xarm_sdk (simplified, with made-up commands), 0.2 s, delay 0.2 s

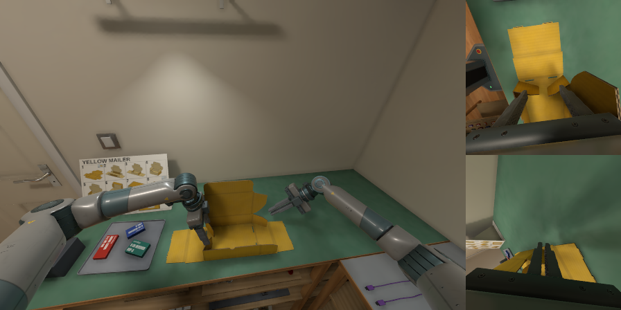R 647 -206 56, 7 72 -69, -56 -54 -62, 8. L 536 98 79, 3 -17 -98, 100 9 1, 84. Base. Camera 143 -2 685, 86 -2 -52, -2 -100 0
right.set_servo_cartesian([647.2, -206.1, 55.6, -138.0, 21.7, -27.6])
right.set_gripper_position(50)
left.set_servo_cartesian([536.2, 98.1, 79.1, 179.5, 10.2, 95.2])
left.set_gripper_position(559)
base.move(0.0, 0.0, 0.0)

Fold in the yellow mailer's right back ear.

right.set_servo_cartesian([651.1, -172.7, 33.2, -143.5, -5.5, -7.4])
right.set_gripper_position(0)
left.set_servo_cartesian([534.0, 96.6, 64.3, 180.0, 10.2, 95.1])
left.set_gripper_position(564)
base.move(0.0, -0.1, 0.0)
